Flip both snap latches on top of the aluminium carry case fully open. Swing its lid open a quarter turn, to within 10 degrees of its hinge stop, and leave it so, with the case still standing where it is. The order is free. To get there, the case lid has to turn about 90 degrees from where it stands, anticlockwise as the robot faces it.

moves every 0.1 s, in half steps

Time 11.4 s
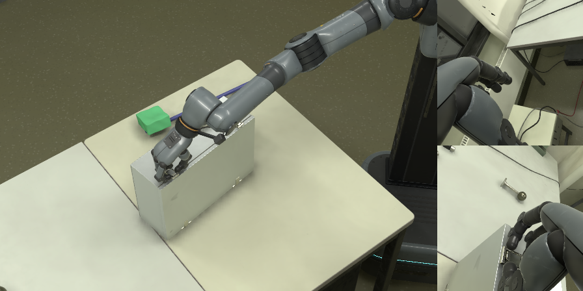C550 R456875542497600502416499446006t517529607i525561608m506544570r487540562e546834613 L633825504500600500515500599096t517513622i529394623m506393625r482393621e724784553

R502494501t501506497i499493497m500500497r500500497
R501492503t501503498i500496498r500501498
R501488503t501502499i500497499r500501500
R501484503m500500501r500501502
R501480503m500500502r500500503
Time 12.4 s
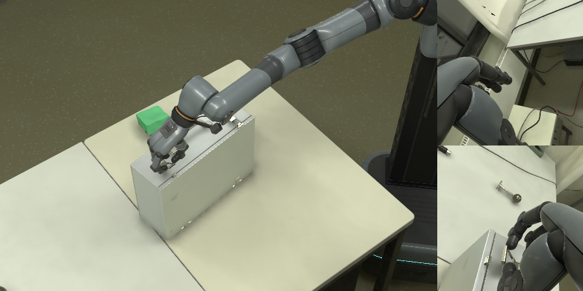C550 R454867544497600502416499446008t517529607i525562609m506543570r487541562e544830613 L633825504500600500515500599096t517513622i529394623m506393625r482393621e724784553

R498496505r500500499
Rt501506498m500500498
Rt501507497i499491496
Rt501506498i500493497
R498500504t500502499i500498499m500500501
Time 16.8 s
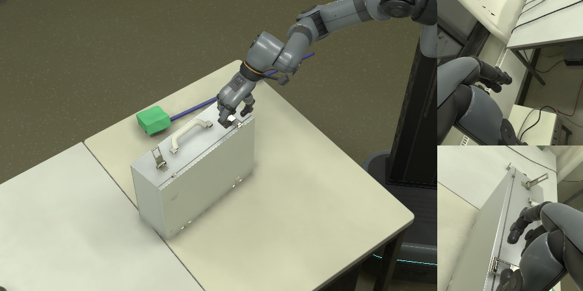C550 R497868585499600500416499446020t517521608i526572609m506543575r487541566e559857670 L633825504500600500515500599096t517513622i529394623m506393625r482393621e724784553

R512526512
hold
R500502500
hold
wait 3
R501500498
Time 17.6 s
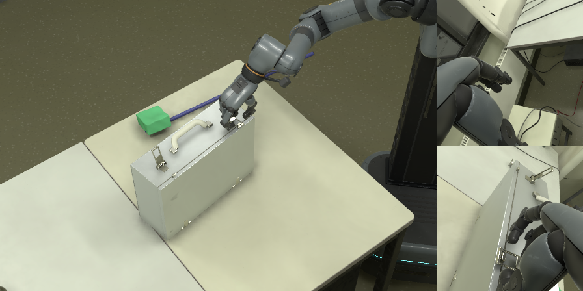C550 R499871586500600500416500446020t517521608i526572609m506543575r487541566e561858671 L633825504500600500515500599096t517513622i529394623m506393625r482393621e724784553

hold
hold
hold
R500502500
R500506500
R500508500
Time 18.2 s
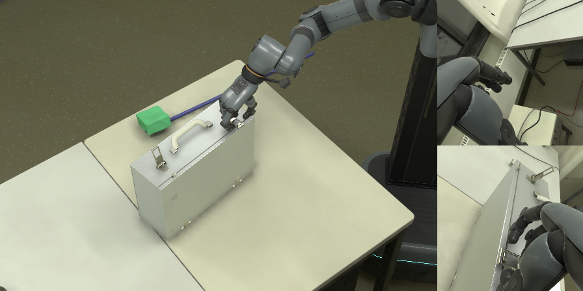C550 R499872586500600500416500446020t517521608i526572609m506543575r487541566e561859671 L633825504500600500515500599096t517513622i529394623m506393625r482393621e724784553

R500508500
R498508499
R498510499
R501510498
R500510500
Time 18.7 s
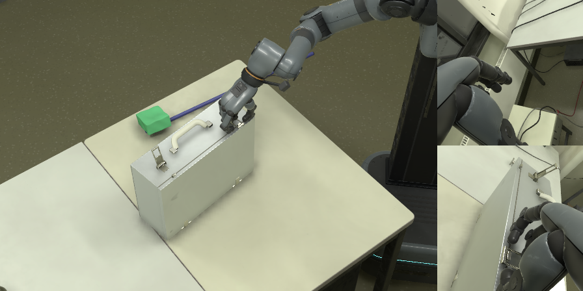C550 R499874585500600500416500446020t517521608i526572609m506543575r487541566e561859671 L633825504500600500515500599096t517513622i529394623m506393625r482393621e724784553

R500500500t501500500
Rt501500500
hold
hold
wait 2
Rt500502500i500498500
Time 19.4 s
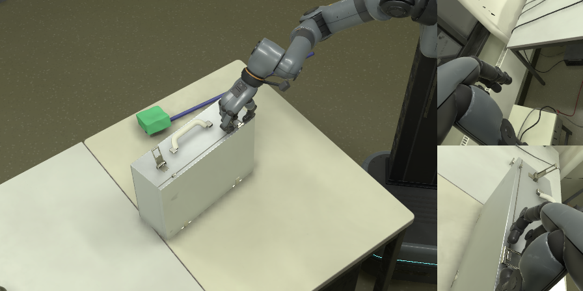C550 R499874586500600500416500446020t518521608i526572609m506543575r487541566e561859671 L633825504500600500515500599096t517513622i529394623m506393625r482393621e724784553

Rt500505500i500495500
hold
Ri500495500
Ri500495500
Rt500501500i500495500
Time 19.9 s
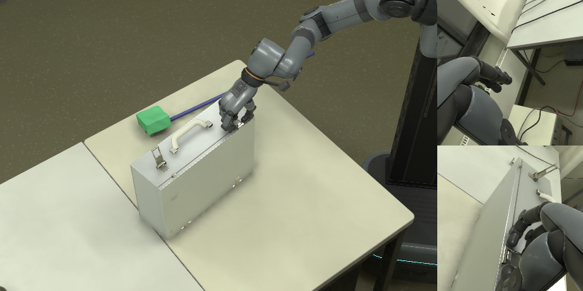C550 R499874586500600500416500446012t518526608i526566609m506543575r487541566e561859671 L633825504500600500515500599096t517513622i529394623m506393625r482393621e724784553

Rt500502500i500495500
Rt500499500i500499500
Rt500504498i500496497m500500499r500500499
Rt501509496i499491495m500500497r500500497
Rt501513495i499488493
R502496501m500500497r500500497
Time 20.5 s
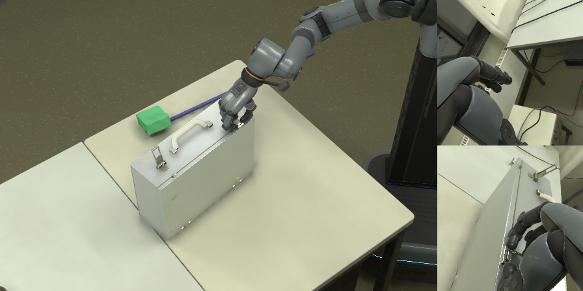C550 R499874585500600500416500446007t517529606i525561608m506543572r487541564e561859671 L633825504500600500515500599096t517513622i529394623m506393625r482393621e724784553

Rt502513496i499487494m500500497r500500497
R500496500t502510497i499489496m500500497
R500492500t501506498i499492497m500500497r500500497
R500490500t501503499i499495498m500500497
R502488501t501502498i500497498r500501499
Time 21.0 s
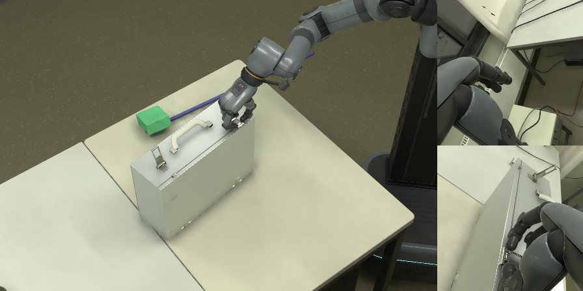C550 R499873585500600500416500446007t517529608i525560609m506544568r487541560e561859671 L633825504500600500515500599096t517513622i529394623m506393625r482393621e724784553

R502484501m500500501r500500501
R502482501r500500502
R496476505i500496497
R491474509t501503499i499495497
R488472512i499493497
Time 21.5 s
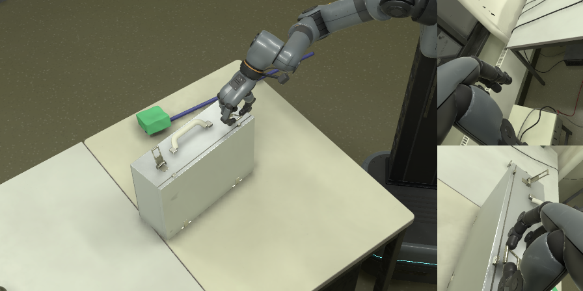C550 R498868586500600500416500446007t517529607i525562610m506544569r487541562e560858671 L633825504500600500515500599096t517513622i529394623m506393625r482393621e724784553

R485476513
R489484510t502504499i499492496m500500499r500500499
Rt503505498
Rt503506498i499491495
hold
Ri499492495m500500499r500501499
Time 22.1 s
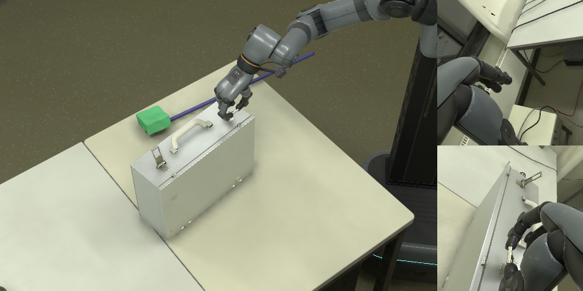C550 R496865588500600500416500446007t515529607i525562610m506544568r487541561e559857670 L633825504500600500515500599096t517513622i529394623m506393625r482393621e724784553

R497498503t501502499i500497498r500500499
R496496505t500499500i500501500m500500501r500500501
R496496505t500498500m500500501r500499501
R497498503t500497500i500502500
R503512497t500497501i500502500
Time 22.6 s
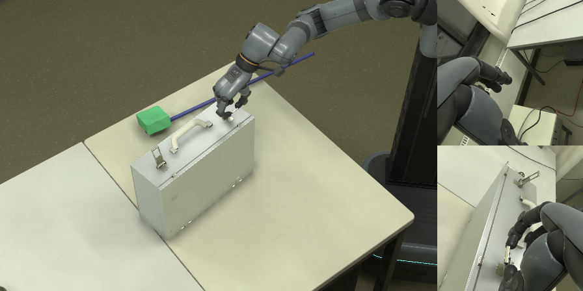C550 R495864589500600500416500446011t515526607i525564610m506544569r487541561e558856671 L633825504500600500515500599096t517513622i529394623m506393625r482393621e724784553

R512526488t501495501i501506500
R505528480t502493500i501508499m500500503r500500503
R488520477t502496500m500500505r500500504
R477498487m500500505r500500504
R474476504i500501500r500500503
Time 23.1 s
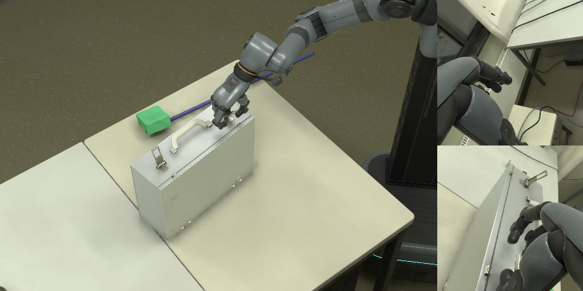C550 R493868585500600500416500446021t517520608i526572609m506543574r487541565e558857668 L633825504500600500515500599096t517513622i529394623m506393625r482393621e724784553

R471470520
R469474530m500500501
R471486531
R473496525t500501500
R484500515
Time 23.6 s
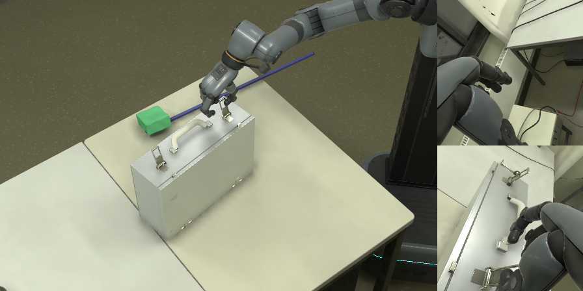C550 R486864592500600500416500446020t517521608i526572609m506543575r487540566e556855669 L633825504500600500515500599096t517513622i529394623m506393625r482393621e724784553

hold
R499500502
hold
hold
hold
R511488485506490505500t499494500i501505500
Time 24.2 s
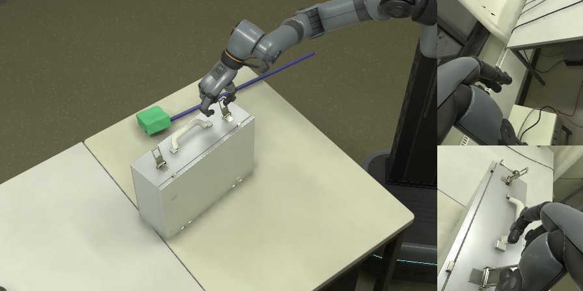C550 R486864592500600501416500445020t518521608i526572609m506543575r487540566e556854669 L633825504500600500515500599096t517513622i529394623m506393625r482393621e724784553

R522476470513480510500t499488505i501510506
R526478468517476512500t499484512i501515513
R522488470517472510500t500487513i501512513
R519498473520470509500t500493509e481470498
R514502478520472509500
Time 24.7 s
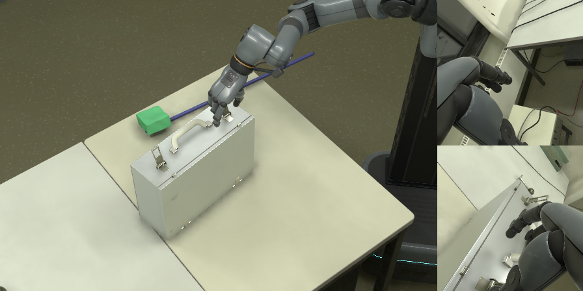C550 R491860584487598516432503426046t517503622i527589623m506543575r487540566e551848667 L633825504500600500515500599096t517513622i529394623m506393625r482393621e724784553

R511506481520472509500
R511510481519470506500
R512510479519470506500
R513512482521470507500
R512514483521472507500
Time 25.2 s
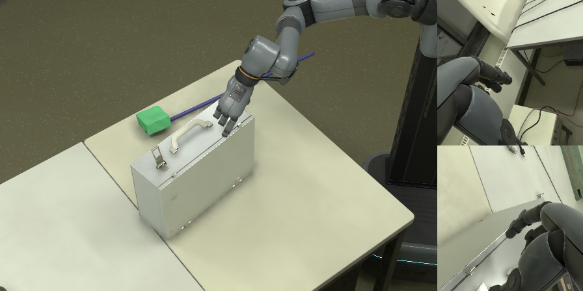C550 R494863579474592529454515412046t517504622i527589624m506543575r487540566e547842665 L633825504500600500515500599096t517513622i529394623m506393625r482393621e724784553

R511520485520472509500
R508530488522474510500
R505540494522476510500
R501544498518482508500
R498540504513490506500
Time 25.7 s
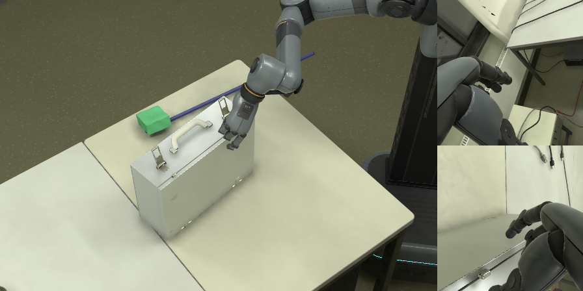C550 R494871577461584539471529409046t517504622i527589624m506543575r487540566e545837664 L633825504500600500515500599096t517513622i529394623m506393625r482393621e724784553

R498524504
hold
hold
hold
R507500494503500503500
R514500489506500507500
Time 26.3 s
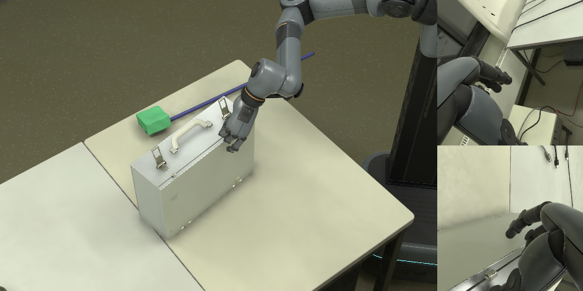C550 R494874577459582540472531409046t517504622i527589624m506543575r487540566e545837664 L633825504500600500515500599096t517513622i529394623m506393625r482393621e724784553

R519500482508500510500
R523502478510500511500
R528504473512500512500e485480469
R531506470512500512500e485480465
R535508465507500508500
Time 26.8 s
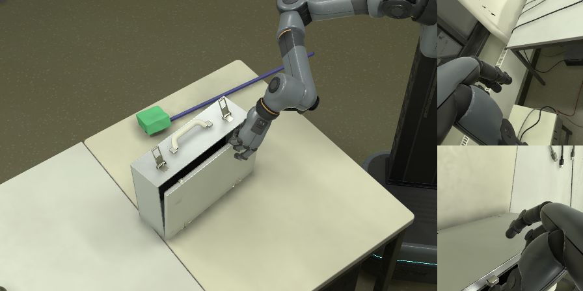C550 R501875571450572549468537413046t517504622i527589624m506543575r487540566e542833657 L633825504500600500515500599096t517513622i529394623m506393625r482393621e724784553

R542514460503500503500
R551526451
R558538445
R559548443
R555556446
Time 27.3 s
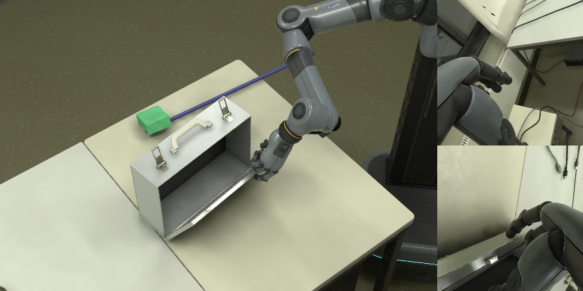C550 R515883557449570550467538413046t517504622i527589624m506543575r487540566e542839643 L633825504500600500515500599096t517513622i529394623m506393625r482393621e724784553

R551564451
R547568455
R541576462
R535582465
R530586472
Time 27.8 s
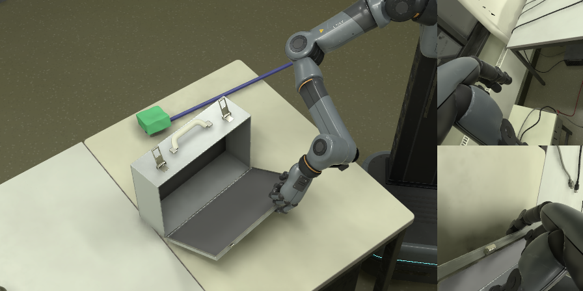C550 R527903545450570550467538414046t517504622i528590624m506543575r487540566e549850630 L633825504500600500515500599096t517513622i529394623m506393625r482393621e724784553

R522586479
R515578487i500499501
R508564493
R506548496
R507532494i500497500
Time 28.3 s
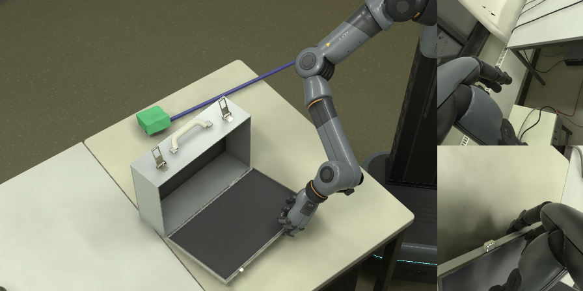C550 R532922541449570550467538414047t517504622i528591624m506543575r487540566e555858624 L633825504500600500515500599096t517513622i529394623m506393625r482393621e724784553

R510518492
R513506486i500497500
R516500483
R516498485
R510498492
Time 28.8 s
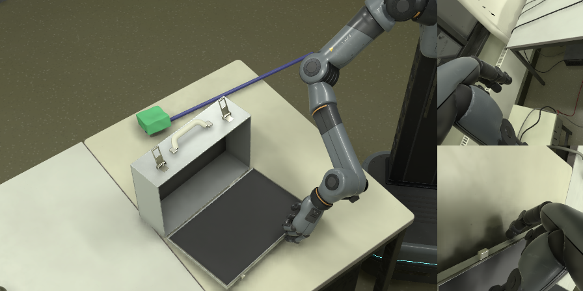C550 R535924537450570550467538414046t517504622i527588624m506543575r487540566e558860620 L633825504500600500515500599096t517513622i529394623m506393625r482393621e724784553

hold
Ri500501500
hold
R500500500
R500498500498500499500
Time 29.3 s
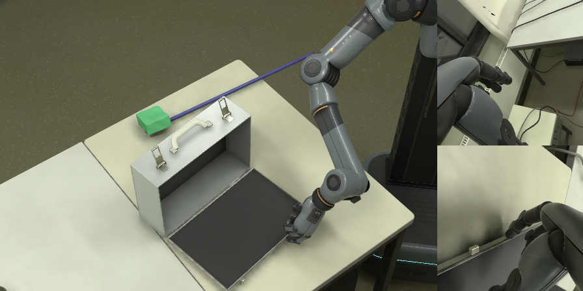C550 R536924537450571550467538413046t517504622i527588624m506543575r487540566e558860620 L633825504500600500515500599096t517513622i529394623m506393625r482393621e724784553

R503486497495500496500
R506466496491500491500e483486514
R506436496485500484500
R504408495481500478500
R503396499479500478500
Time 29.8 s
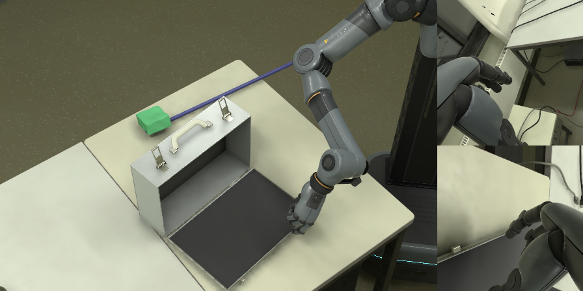C550 R538909535459582539472530409046t517504622i527588624m506543575r487540566e553856626 L633825504500600500515500599096t517513622i529394623m506393625r482393621e724784553

R502396501479500478500
R502416501484500482500
R500440500490500489500
R498468499494502493500
hold
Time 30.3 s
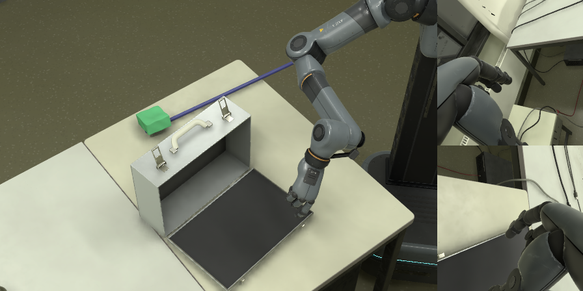C550 R538892535470591529475522406046t517504622i527588624m506543575r487541566e549851632 L633825504500600500515500599096t517513622i529394623m506393625r482393621e724784553

hold
hold
hold
hold
hold
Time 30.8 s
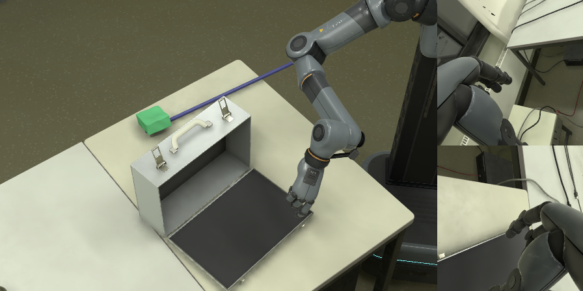C550 R538892535470591529475522406046t517504622i527588624m506543575r487541566e549851632 L633825504500600500515500599096t517513622i529394623m506393625r482393621e724784553

hold
hold
hold
hold
hold
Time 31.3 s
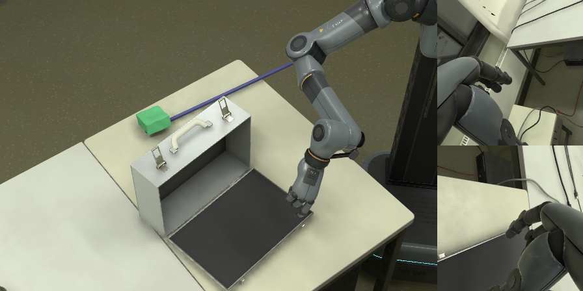C550 R538892535470591530475522406046t517504622i527588624m506543575r487541566e549851632 L633825504500600500515500599096t517513622i529394623m506393625r482393621e724784553

done
